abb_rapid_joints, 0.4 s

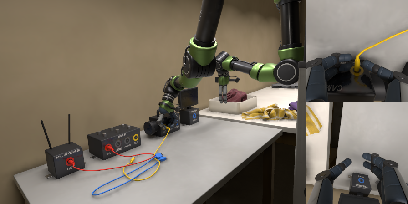R joints 8 -12 119 -34 -86 -122, 400 -331 151, 0 0 -100, -34 94 0, 27, tips 0 -23 146, 12 21 146, -12 21 146. L joints -32 27 52 -35 -99 -59, 538 5 46, 2 0 -100, 4 100 0, 23, tips 0 21 130, 12 -19 131, -12 -20 131. Torso joints 747. Base. Camera -209 768 385, 73 -66 -18, -68 -73 -7
T_ROB_R: MoveAbsJ [8.5,-12.2,118.9,-34.3,-85.6,-122.3], vmax, fine, tool0;
T_ROB_R: g_MoveTo 26.9;
T_ROB_R: Set_thumb [0.0,-22.6,145.5];
T_ROB_R: Set_index [11.5,21.4,146.4];
T_ROB_R: Set_middle [-11.5,21.4,146.4];
T_ROB_L: MoveAbsJ [-32.4,27.1,51.9,-34.7,-99.2,-58.9], vmax, fine, tool0;
T_ROB_L: g_MoveTo 23.1;
T_ROB_L: Set_thumb [0.0,20.6,129.6];
T_ROB_L: Set_index [11.5,-19.5,130.8];
T_ROB_L: Set_middle [-11.5,-19.7,130.8];
Set_torso [746.7];
Set_base [0.0,0.0,0.0];

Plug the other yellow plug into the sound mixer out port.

T_ROB_R: MoveAbsJ [8.5,-12.3,118.9,-34.3,-85.6,-122.3], vmax, fine, tool0;
T_ROB_R: g_MoveTo 27.4;
T_ROB_R: Set_thumb [0.0,-22.3,145.5];
T_ROB_R: Set_index [11.5,21.2,146.5];
T_ROB_R: Set_middle [-11.5,21.2,146.5];
T_ROB_L: MoveAbsJ [-33.2,19.2,68.8,-36.0,-105.5,-64.1], vmax, fine, tool0;
T_ROB_L: g_MoveTo 21.3;
T_ROB_L: Set_thumb [0.0,20.4,129.4];
T_ROB_L: Set_index [11.5,-18.5,130.8];
T_ROB_L: Set_middle [-11.5,-19.3,130.8];
Set_base [0.2,0.0,0.0];
